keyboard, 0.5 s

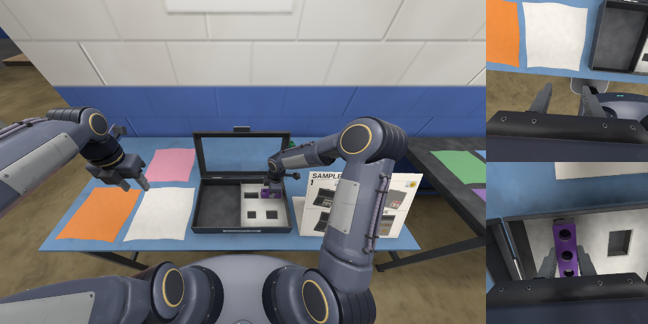R 138 688 406, 0 100 0, 0 0 -100, 32. L -322 416 265, 0 100 0, 100 0 1, 50. Base. Head 0 49. Camera 748, 0 75 66, 100 0 0

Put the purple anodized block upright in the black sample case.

R> f9 x31
